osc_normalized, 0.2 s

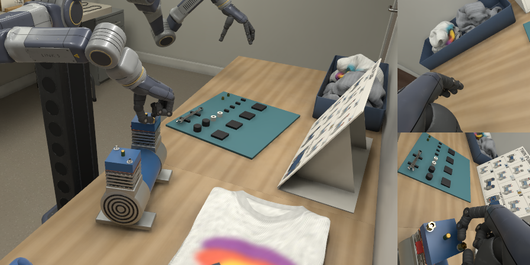R 435 -329 977, 0 1 -100, 51 86 0, 0, tips 9 36 106, 27 55 107, 6 45 70, -10 41 63, -21 40 56. L 374 447 975, 0 0 -100, -97 -26 0, 96, tips 15 12 123, 21 -106 124, 4 -106 125, -13 -107 122, -28 -104 102. Base. Camera 857 -1070 1425, -33 81 -49, 91 40 5

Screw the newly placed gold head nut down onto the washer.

[0.000, 0.000, 0.000, 0.000, 0.000, 0.000, 1.00, 0.023, 0.032, -0.012, -0.020, -0.031, -0.010, 0.000, 0.000, 0.000, 0.000, 0.000, 0.000, 0.000, 0.000, 0.000, 0.000, 0.000, 0.000, 0.000, 0.000, 0.000, -1.00, 0.000, 0.000, 0.000, 0.000, 0.000, 0.000, 0.000, 0.000, 0.000, 0.000, 0.000, 0.000, 0.000, 0.000, 0.000, 0.000, 0.000, 0.000]
